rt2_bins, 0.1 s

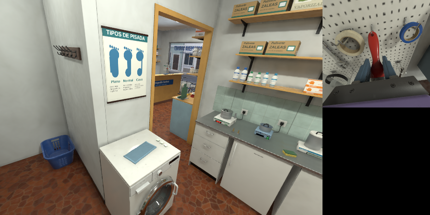R 672 442 761, 93 -1 -36, -1 -100 0, 36. Base. Camera -1902 -1360 857, -64 68 -36, 71 70 7

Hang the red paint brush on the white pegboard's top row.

0 129 128 127 128 124 128 253 128 128 128
